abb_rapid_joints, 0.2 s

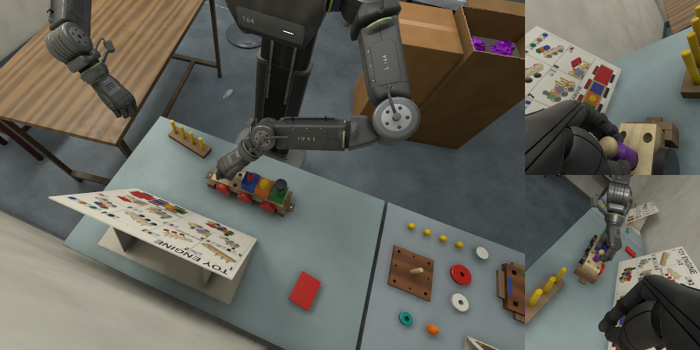R joints 74 74 -85 107 112 -56 -53, 452 -269 207, 0 0 -100, 26 97 0, 0, tips 8 39 102, 18 40 105, 6 37 57, -8 34 51, -18 33 46. L joints 68 36 -102 109 33 -43 52, 452 17 80, 1 -4 -100, -70 71 -4, 17, tips 13 -24 105, 20 -54 105, 5 -54 105, -9 -36 47, -18 -35 42. Torso joints 797. Base. Camera 780 215 801, -44 -12 -89, -38 92 6
T_ROB_R: MoveAbsJ [74.4,74.1,-84.8,106.6,112.2,-56.1,-53.0], vmax, fine, tool0;
T_ROB_R: g_MoveTo 0.0;
T_ROB_R: Set_thumb [8.2,38.9,101.8];
T_ROB_R: Set_index [17.6,39.5,104.6];
T_ROB_R: Set_middle [5.6,36.7,57.1];
T_ROB_R: Set_ring [-8.0,34.1,50.7];
T_ROB_R: Set_little [-17.9,33.4,45.9];
T_ROB_L: MoveAbsJ [67.5,36.2,-102.4,109.5,32.7,-42.5,51.7], vmax, fine, tool0;
T_ROB_L: g_MoveTo 16.9;
T_ROB_L: Set_thumb [13.1,-24.4,104.6];
T_ROB_L: Set_index [20.1,-54.0,105.4];
T_ROB_L: Set_middle [5.3,-53.7,105.3];
T_ROB_L: Set_ring [-8.9,-36.0,46.6];
T_ROB_L: Set_little [-18.5,-35.2,42.3];
Set_torso [797.3];
Set_base [0.0,0.0,0.0];

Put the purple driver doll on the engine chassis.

T_ROB_R: Set_thumb [10.4,38.8,101.3];
T_ROB_R: Set_index [18.1,39.5,104.6];
T_ROB_R: Set_middle [5.6,36.7,57.0];
T_ROB_R: Set_ring [-8.5,34.4,51.4];
T_ROB_R: Set_little [-17.7,33.8,46.3];
T_ROB_L: MoveAbsJ [67.1,36.1,-102.4,109.0,32.2,-42.2,51.7], vmax, fine, tool0;
T_ROB_L: g_MoveTo 2.0;
T_ROB_L: Set_thumb [14.6,-36.4,101.5];
T_ROB_L: Set_index [19.1,-48.3,103.6];
T_ROB_L: Set_middle [5.1,-48.6,102.9];
T_ROB_L: Set_ring [-9.1,-36.2,46.3];
T_ROB_L: Set_little [-18.0,-34.7,42.6];
Set_base [0.0,-0.1,0.0];
